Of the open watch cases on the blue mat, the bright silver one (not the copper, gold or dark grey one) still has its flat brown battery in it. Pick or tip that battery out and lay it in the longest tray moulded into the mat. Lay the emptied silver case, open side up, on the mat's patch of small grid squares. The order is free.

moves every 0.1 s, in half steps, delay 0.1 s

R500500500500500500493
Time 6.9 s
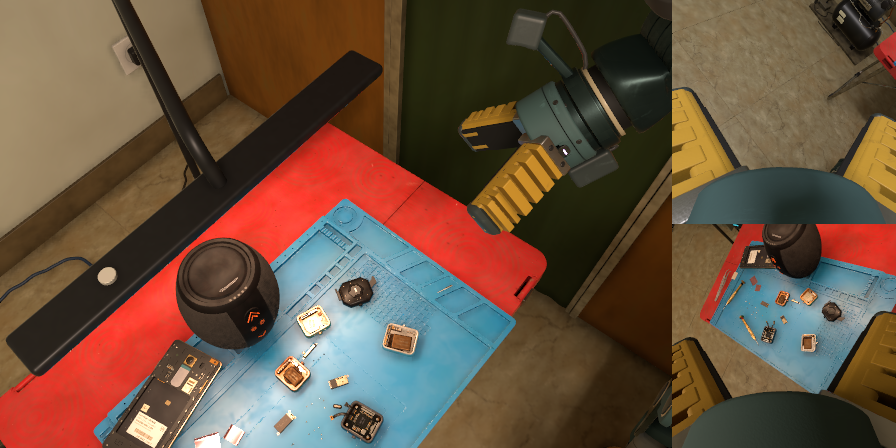C557 R526600326421560489510531595087e530493335 L554612143418557505494484599087e659538112

R496522495504502501500
R490556487511508503483
R485586479516512503500
R485596479518514503489
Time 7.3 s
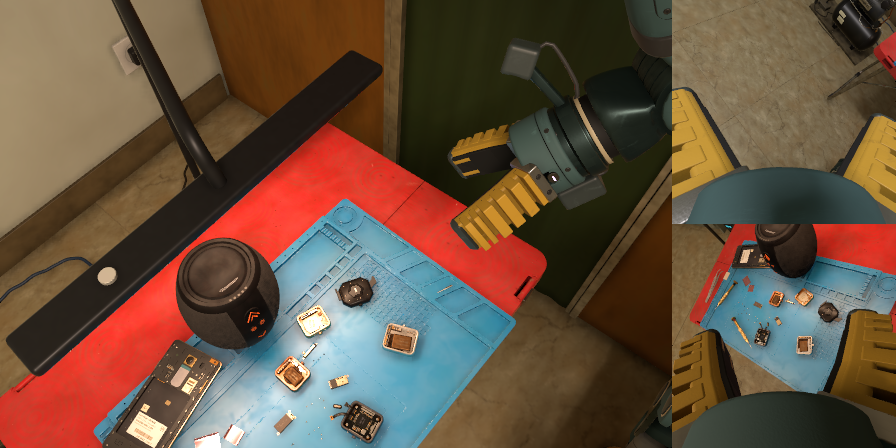C557 R524610323420560496514525596071e530503336 L554612143418557505494484599087e659538112

R487604479520514502500
R486604481521514500490
R486606481521514500500
R486602481520514498495
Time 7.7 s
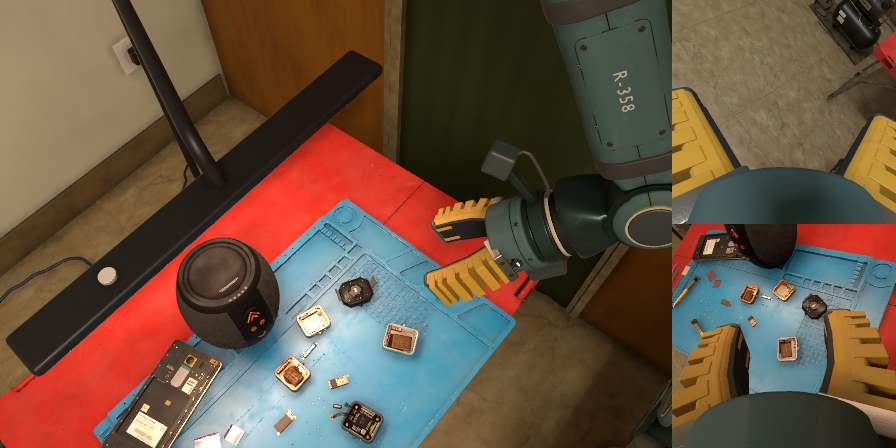C557 R521631320420558512523511597054e530526334 L554612143418557505494484599087e659538112

R487604477518512497500
R482598474514510498497
R478588469508506500500
R478570469504504499500
